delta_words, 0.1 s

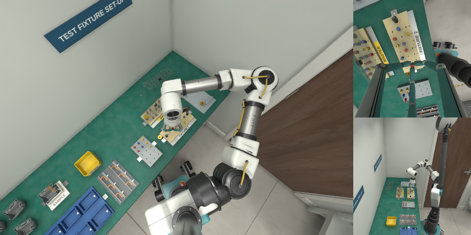R -24 837 256, -1 100 -1, 1 -1 -100, 10, tips 0 -11 201, 10 6 200, -10 6 200. Base. Camera 938, 0 93 36, 100 0 0

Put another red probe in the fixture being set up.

R right 48 down 28 away 36 tipaway 0 close 10t500501500i497498499m501499500 B500500500
